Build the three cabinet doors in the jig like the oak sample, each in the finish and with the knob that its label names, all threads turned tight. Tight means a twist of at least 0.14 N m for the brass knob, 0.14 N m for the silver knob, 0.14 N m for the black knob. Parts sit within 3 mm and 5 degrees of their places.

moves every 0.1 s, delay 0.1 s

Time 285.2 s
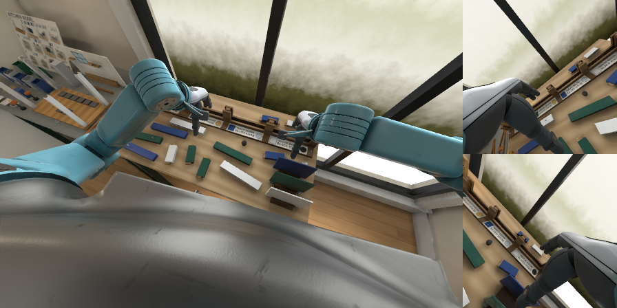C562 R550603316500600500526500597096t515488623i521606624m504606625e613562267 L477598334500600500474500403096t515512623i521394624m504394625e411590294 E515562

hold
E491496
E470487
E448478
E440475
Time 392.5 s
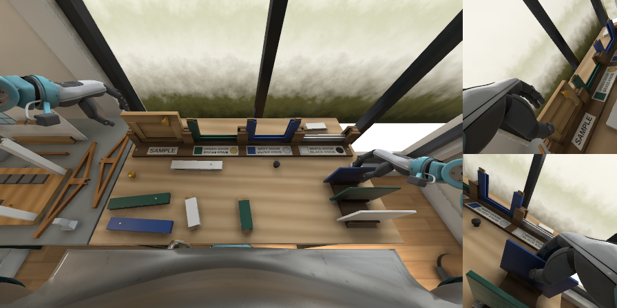C556 R610620312474597501500499600011t515534625i524561625m507559626e617586217 L416579338508598519463520409044t515482624i523424626m506424625e371563248 E500556

Rt500505500i500495500m500494500
Rt500501500i500495500m500499500
Ri500495500
Rt500507498i500499499m499496498
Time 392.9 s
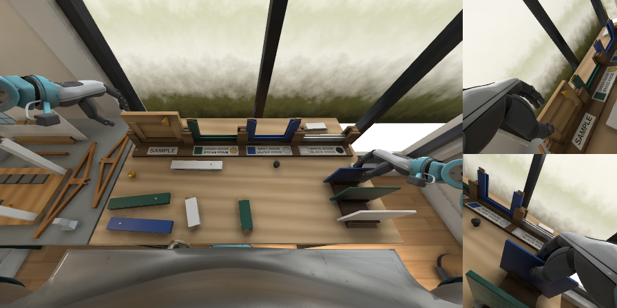C556 R610620312474597501500499600003t515537625i524555626m507555627e617586217 L416579338508598519463520409044t515482624i523424626m506424625e371563248 E500556

Rt501512496i499498498m499493497
Rt501517494i498496497m499492496
Rt501517494i498494497m499492496
hold
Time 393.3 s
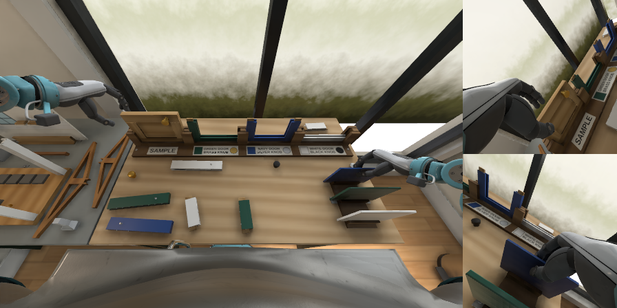C556 R610620312474597501500499600001t515538625i524555625m506555626e617586217 L416579338508598519463520409044t515482624i523424626m506424625e370563248 E500556

R500499500i499494498
R500494500t502515495m500491496
R500487500
R500478500
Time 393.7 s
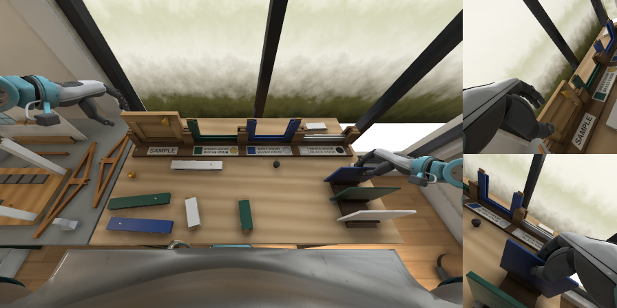C556 R610618312474597501500499600001t515539625i524555625m506555626e617586217 L416579338508598519463520409044t515482624i523424626m506424625e370563248 E500556

R500472500
R500475500
R500482500
R500491500
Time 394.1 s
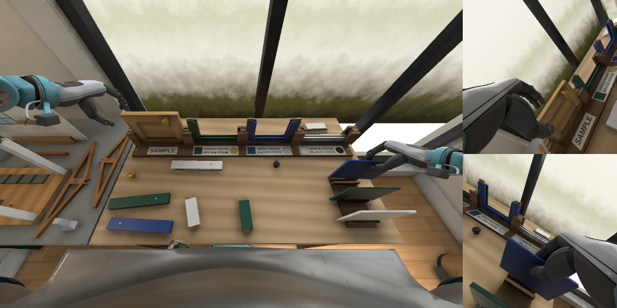C556 R611609312474597501500499600001t516538625i524555625m507554626e620583218 L416579338508598519463520409044t515482624i523424626m506424625e371563248 E500556

hold
hold
hold
R493496505
R484492512
